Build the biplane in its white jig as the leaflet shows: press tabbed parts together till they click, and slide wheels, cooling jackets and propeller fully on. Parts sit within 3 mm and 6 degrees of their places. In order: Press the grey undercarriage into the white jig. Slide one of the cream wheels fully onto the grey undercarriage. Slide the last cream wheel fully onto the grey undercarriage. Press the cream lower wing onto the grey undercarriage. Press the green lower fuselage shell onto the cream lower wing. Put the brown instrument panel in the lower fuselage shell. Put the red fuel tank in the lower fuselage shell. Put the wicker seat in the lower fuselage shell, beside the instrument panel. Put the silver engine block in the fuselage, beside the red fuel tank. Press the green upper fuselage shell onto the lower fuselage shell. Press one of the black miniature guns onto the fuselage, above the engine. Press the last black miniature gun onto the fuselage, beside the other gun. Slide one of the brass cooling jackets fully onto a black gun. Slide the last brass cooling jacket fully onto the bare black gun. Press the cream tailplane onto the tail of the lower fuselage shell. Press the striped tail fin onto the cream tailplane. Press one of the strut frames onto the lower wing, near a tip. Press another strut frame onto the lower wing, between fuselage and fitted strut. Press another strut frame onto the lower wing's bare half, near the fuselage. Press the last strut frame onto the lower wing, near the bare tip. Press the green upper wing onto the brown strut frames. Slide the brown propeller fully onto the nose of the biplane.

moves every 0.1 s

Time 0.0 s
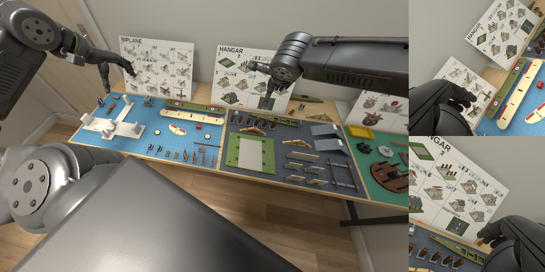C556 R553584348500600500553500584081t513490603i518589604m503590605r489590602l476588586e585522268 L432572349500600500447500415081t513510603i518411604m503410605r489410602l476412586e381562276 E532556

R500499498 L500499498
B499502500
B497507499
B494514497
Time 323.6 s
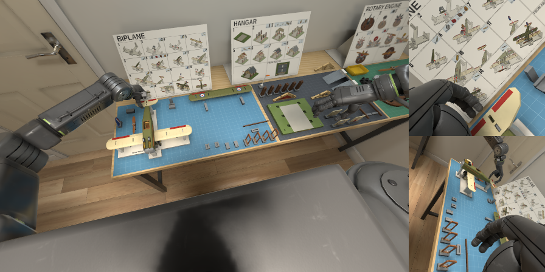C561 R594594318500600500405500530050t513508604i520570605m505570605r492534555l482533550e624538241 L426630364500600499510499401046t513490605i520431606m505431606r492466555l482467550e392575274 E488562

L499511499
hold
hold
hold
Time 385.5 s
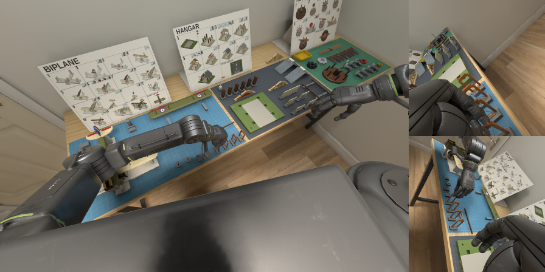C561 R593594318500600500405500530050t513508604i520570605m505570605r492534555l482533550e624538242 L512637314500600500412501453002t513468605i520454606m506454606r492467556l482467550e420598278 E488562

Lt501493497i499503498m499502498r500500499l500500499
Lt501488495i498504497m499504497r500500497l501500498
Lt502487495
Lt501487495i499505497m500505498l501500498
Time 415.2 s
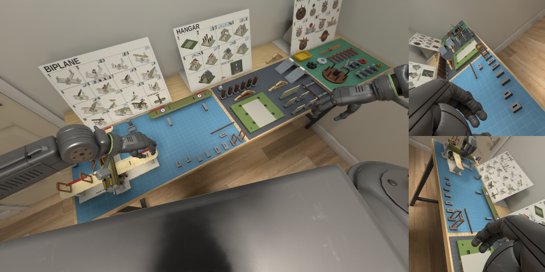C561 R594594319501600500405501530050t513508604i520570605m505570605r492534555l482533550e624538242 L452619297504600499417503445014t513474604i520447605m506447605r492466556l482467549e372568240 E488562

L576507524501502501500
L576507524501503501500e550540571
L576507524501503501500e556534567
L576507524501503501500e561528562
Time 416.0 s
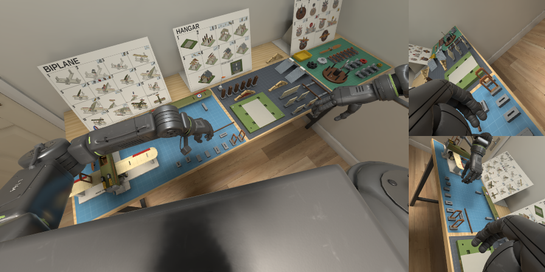C561 R594594318500600500405501530050t513508604i520570605m505570605r492534555l482533550e624538242 L500624314501600500414501450014t513474604i520447605m506447605r492466556l482467550e408588280 E488562

L574507523501503501500
L568507521
L559506518501502501500
L544504513501502501500
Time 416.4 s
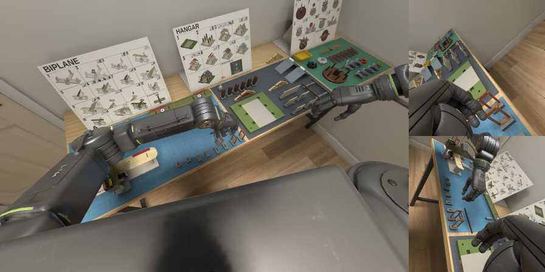C561 R593594318500600500405501530050t513508604i520570605m505570605r492534555l482533550e624538242 L520626320500600500413500452014t513474604i520447605m506447605r492466556l482467550e430589289 E488562

L530503508
L516502504
hold
hold
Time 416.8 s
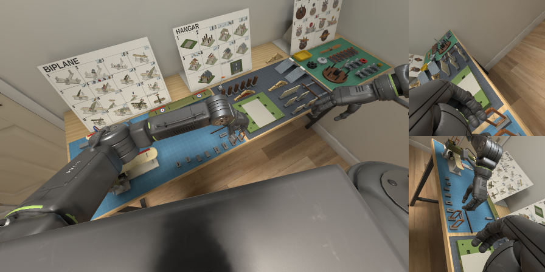C561 R593594318500600500405500530050t513508604i520570605m505570605r492534555l482533550e623538242 L530627324500600500412500453014t513474604i520447605m506447605r492466556l482467550e438589290 E488562

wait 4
L498499499
hold
hold
hold
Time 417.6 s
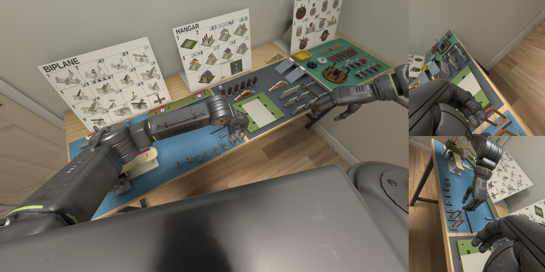C561 R593594318500600500405500530050t513508604i520570605m505570605r492534555l482533550e624538242 L530627324500600500412500453014t513474604i520447605m506447605r492466556l482467550e438589290 E488562

L499501499
L499503499
L499505499
L499505499
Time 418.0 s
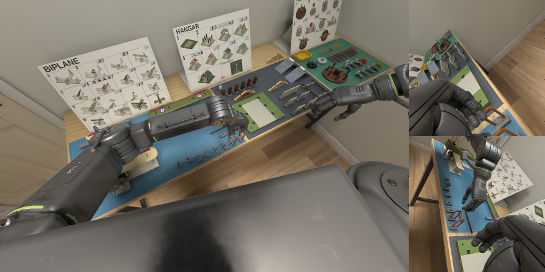C561 R593594318500600500405500530050t513508604i520570605m505570605r492534555l482533550e624538242 L530628324500600500412500453014t513474604i520447605m506447605r492466556l482467550e438589290 E488562

L499507499
L499510499499500499500
L499514499e501503498
L499518499
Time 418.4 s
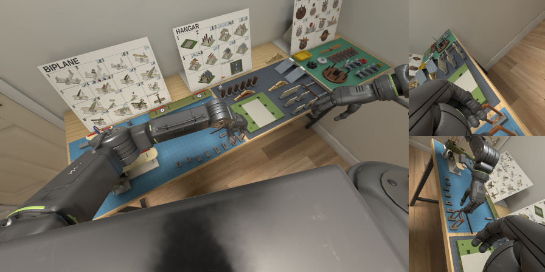C561 R593594318500600500405500530050t513508604i520570605m505570605r492534555l482533550e624538242 L530632324500600500412500453014t513474604i520447605m506447605r492466556l482467550e438590289 E488562

L499518499500500500500
L500515499
L500509499
hold
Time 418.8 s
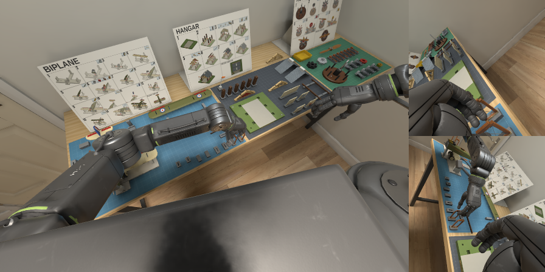C561 R593594318500600500405500530050t513508604i520570605m505570605r492534555l482533550e624538242 L530636324500600499412500453014t513474604i520447605m506447605r492466556l482467550e439592288 E488562

L499501499
hold
hold
Lt500496500i500504500m500505500
hold
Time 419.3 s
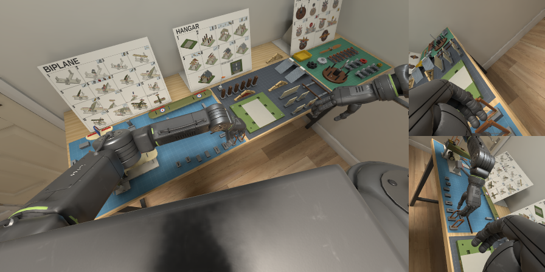C561 R593594318500600500405500530050t513508604i520570605m505570605r492534555l482533550e624538242 L530637324500600500412500453011t513472604i520449605m506450605r492466556l482467550e439592288 E488562

Li500504500m500505500
Lt500497500i500505500m500505500
Lt500497500m500505500
Lt500497500i500505500m500505500
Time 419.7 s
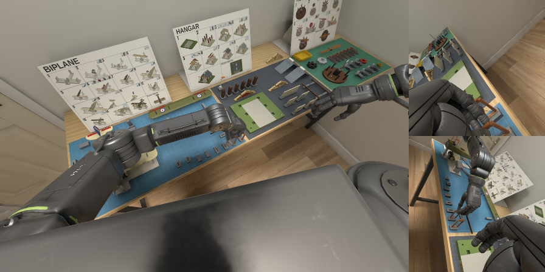C561 R593594318500600500405500530050t513508604i520570605m505570605r492534555l482533550e624538242 L530637324500600500412500453003t513470604i520454605m506455606r492466556l482467550e439592288 E488562

Lt500499500i500502500m500501499
Lt500495498i499502499m499502498r500500499l500500499
Lt501490496i499503498m499504497r500500497l500500498
Lt501490496i499503498l501500498
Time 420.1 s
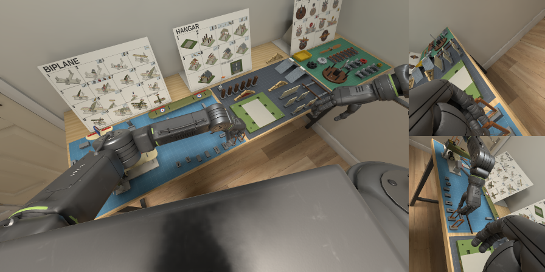C561 R593594318500600500405500530050t513508604i520570605m505570605r492534555l482533550e624538242 L530637324500600500412500453000t513468604i520455605m505456605r492466554l482467549e439592288 E488562

Li499504498m500505498l501500498
Lr500500498l501500498
L499497499r500500498
L499493499i499504499r500500498l500500498
L499486499
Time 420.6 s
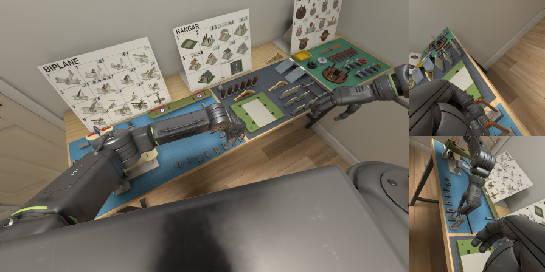C561 R593594318500600500405500530050t513508604i520570605m505570605r492534555l482533550e624538242 L530636324500600500412500453000t513468604i520455605m506456605r492466551l483467546e438592288 E488562

L499479498r500500498l500500498
L500475498
L499476499
L500481499r500499498l500499499
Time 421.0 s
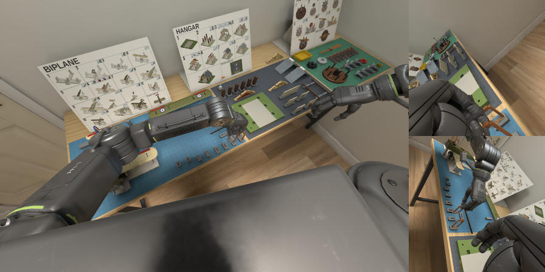C561 R593594318500600500405500530050t513508604i520570605m505570605r492534555l482533550e624538242 L530628324500600500412500453000t513468604i520455605m506456605r492466549l482467544e438589290 E488562

hold
hold
hold
hold
hold
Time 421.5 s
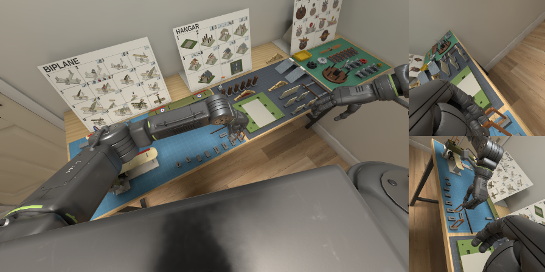C561 R593594318500600500405500530050t513508604i520570605m505570605r492534555l482533550e624538242 L530627324500600500412500453000t513468604i520455605m506456605r492466548l482466544e438588291 E488562

L494498497
L487496495
L473493492
L460490488
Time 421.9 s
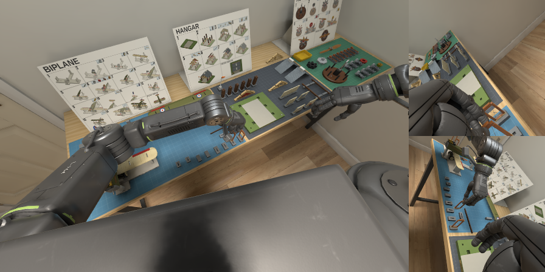C561 R593594318500600500405500530050t513508604i520570605m505570605r492534555l482533550e623538242 L525625322500600500412500453000t513468604i520455605m506456605r492466548l482466544e434589290 E488562

L446488484500501499500
L435487481501501499500e437494482
L428488479501501499500t500492497r500499499l500499499e430491475
L425490478501502499500e429488468
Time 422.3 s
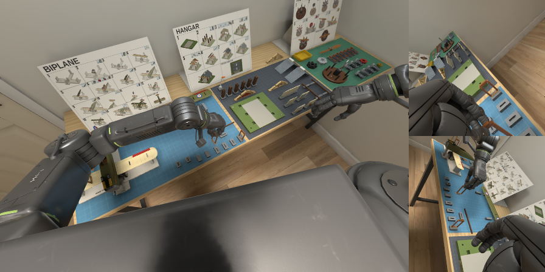C561 R593594318500600500405500530050t513508604i520570605m505570605r492534555l482533550e624538242 L505622317502600501411502454000t513468603i520455605m506456605r492465548l482466543e416587285 E488562

L424491477500502498500e430485461
L424493477500502498500
L424493477500502498500
L423493477500502499500
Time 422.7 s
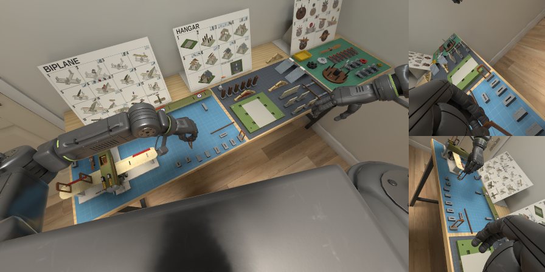C561 R594594318500600500405500530050t513508604i520570605m505570605r492534555l482533550e624538242 L481619310504600502411505456000t513468603i520455605m506456605r492465547l482465543e393583271 E488562

L423493477500502499500
L423493477500502498500
L424493477500502498500
L424493477501502498500
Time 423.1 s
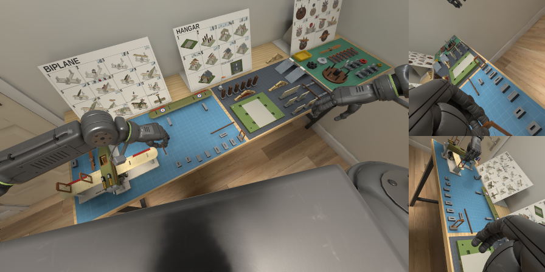C561 R594594319500600500405500530050t513508604i520570605m505570605r492534555l482533550e624538242 L457617303506600503410507458000t513468603i520455605m506456605r492465547l482465543e377572250 E488562

L423493477501502498500
L424494478501502498500
L429496479501502498500
L437499482
